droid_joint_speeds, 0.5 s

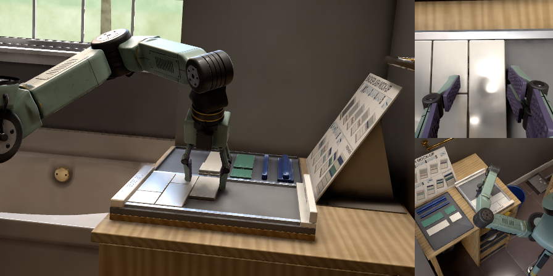R joints -42 115 83 113 79 106 -139, 667 -45 56, 13 40 -91, 93 -36 -2, 62. Torso joints 571. Base. Camera 378 -1171 360, 24 95 -19, 97 -23 7

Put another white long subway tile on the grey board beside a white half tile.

[-0.01, 0.02, -0.02, -0.05, -0.01, 0.02, 0.06, 0.49, 0.000, 0.000, 0.000, 0.000]
